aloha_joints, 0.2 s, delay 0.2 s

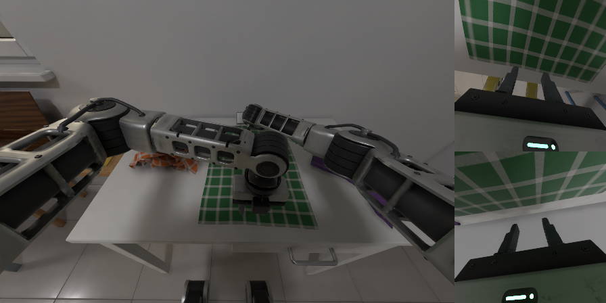R joints 71 9 -83 48 -154 46 61, 731 -96 199, 80 -3 -60, 0 100 -5, 48. L joints 82 3 -95 106 81 -87 101, 296 -68 205, 0 0 -100, -5 -100 0, 48. Torso joints 376. Base. Head 0 45. Camera 121 0 594, 71 0 -71, 0 -100 0
[1.439, 0.044, -1.655, 1.848, 1.422, -1.525, 1.767, 0.44, 1.238, 0.161, -1.446, 0.834, -2.691, 0.802, 1.062, 0.44, 0.376, 0.000, 0.000, 0.000, 0.001, 0.783]

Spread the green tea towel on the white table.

[1.436, 0.030, -1.655, 1.848, 1.417, -1.519, 1.781, 0.44, 1.243, 0.139, -1.468, 0.788, -2.710, 0.770, 1.158, 0.44, 0.375, 0.000, 0.000, 0.000, 0.002, 0.781]
